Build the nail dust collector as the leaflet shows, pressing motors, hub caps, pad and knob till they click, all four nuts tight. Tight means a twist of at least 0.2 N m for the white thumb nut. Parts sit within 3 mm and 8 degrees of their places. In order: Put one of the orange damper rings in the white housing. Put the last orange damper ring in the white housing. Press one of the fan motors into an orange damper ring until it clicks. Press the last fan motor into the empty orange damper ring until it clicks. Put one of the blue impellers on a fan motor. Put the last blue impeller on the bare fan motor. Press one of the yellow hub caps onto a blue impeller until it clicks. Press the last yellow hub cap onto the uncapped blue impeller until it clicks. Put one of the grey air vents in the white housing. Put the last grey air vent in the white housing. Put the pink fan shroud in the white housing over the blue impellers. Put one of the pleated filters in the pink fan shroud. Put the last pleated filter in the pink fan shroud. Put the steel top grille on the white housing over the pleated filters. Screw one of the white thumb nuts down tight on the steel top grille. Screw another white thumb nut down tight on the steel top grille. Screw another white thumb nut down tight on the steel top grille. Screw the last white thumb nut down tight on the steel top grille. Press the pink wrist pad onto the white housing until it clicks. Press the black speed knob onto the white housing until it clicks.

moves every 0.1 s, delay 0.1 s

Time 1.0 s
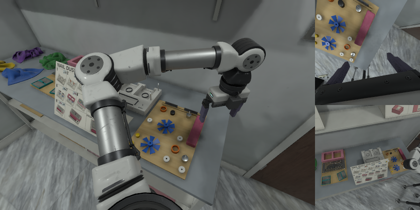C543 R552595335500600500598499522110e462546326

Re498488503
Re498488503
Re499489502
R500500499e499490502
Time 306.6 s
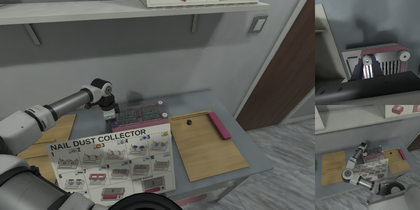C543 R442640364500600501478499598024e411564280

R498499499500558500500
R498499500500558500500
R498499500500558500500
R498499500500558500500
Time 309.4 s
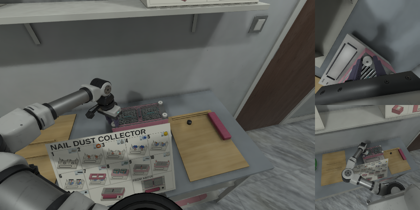C543 R441640364500600500403500524033e411561280

R500500500500442501500
R500500500500442500500
R500500500500442500500
R500500500499442500500
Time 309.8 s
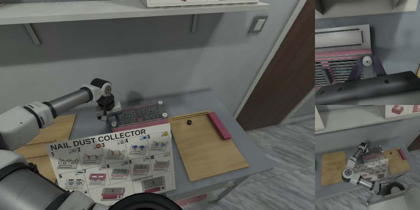C543 R441640363500600500411500454033e412560280

R500500500500441500500
R500500500500441500500
R500500500500442500500
R500500500499442500500
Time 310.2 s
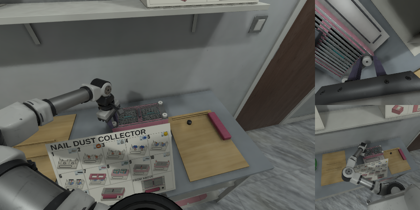C543 R441640364500600500476500403033e413556281

R500500500499444500500
R499500500500456501500
R500500500500470500500
R501500500500482500500e500500500
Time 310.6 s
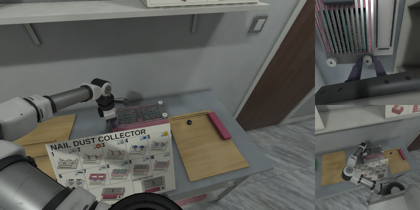C543 R441640363500600500548500412033e414552282

R500500500500490500500
R500500500500495500500
hold
hold
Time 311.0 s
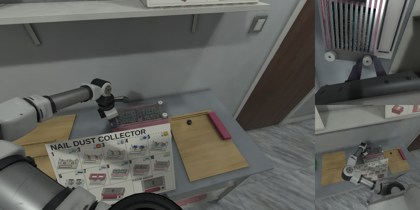C543 R441640364500600500557500418033e414552282

R500500500500501500482
hold
hold
hold
hold
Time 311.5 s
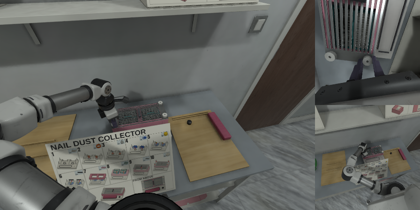C543 R441640364500600500556500417026e414552282

hold
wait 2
R500500500500523500500
R500500500500546500500
R500500500500557500500
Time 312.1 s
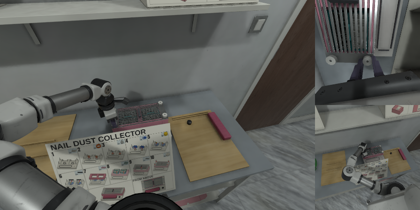C543 R441640364500600500528500404026e414554282

R500500500500558500500
R500500499500558500500
R500500499500558500500
R500500499500558499500
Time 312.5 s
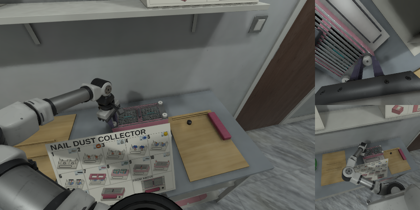C543 R441640364500600500448500415026e413557281

R500500499500558499500
R500500499500558499500
R500500499501558499500
R500500499500559499500
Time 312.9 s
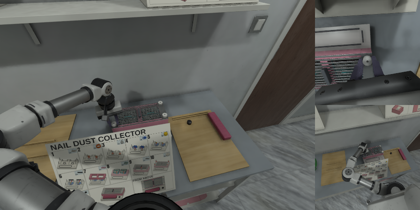C543 R441640364499600500404499472026e412559281

R500500499500559499500
R500500499500558499500
R500500499500558499500
R499500499500558499500
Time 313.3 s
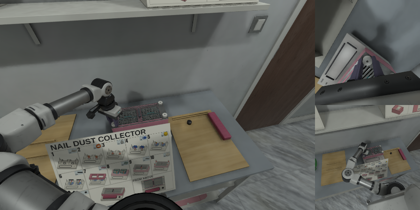C543 R441640364500600501421499561026e411563280

R499500499500558500500
R499500499500558500500
R499500499500558500500
R499500499500558500500
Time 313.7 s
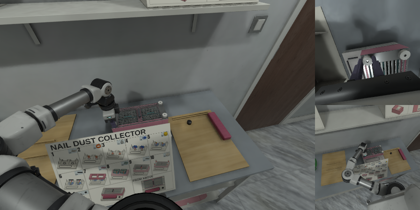C543 R441640364500600500482500598026e411564280

R499500500500558500500
R499500500500558500500
R499500500500558500500
R499500500500558500500
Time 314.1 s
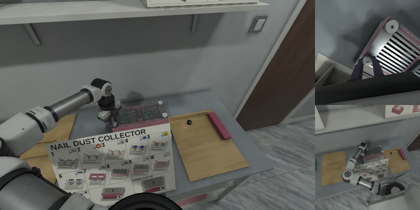C543 R441640364500600500569500573026e410567280

R499500500500556499500
R499500500500545499500
R499500500501531499500
R500500500501518500500
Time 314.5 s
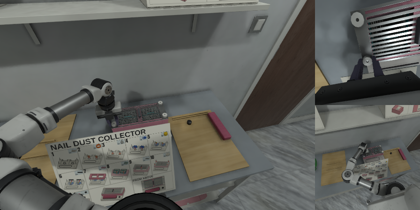C543 R441640363500600500599500517026e410568280

R500500500500510500510
R500500500500505500508
hold
hold
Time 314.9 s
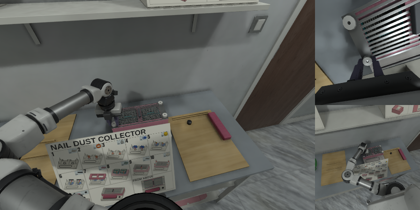C543 R441640363500600500600500507027e410568280

hold
hold
R500500500500496500500
R500500500500476500500
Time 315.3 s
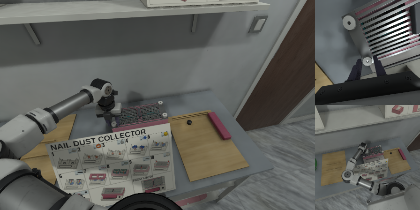C543 R441640363500600500600500509034e410568279

R500500500500455500500
R500500500500445500500
R500500500500443500500e500500500
R500500501500442500500
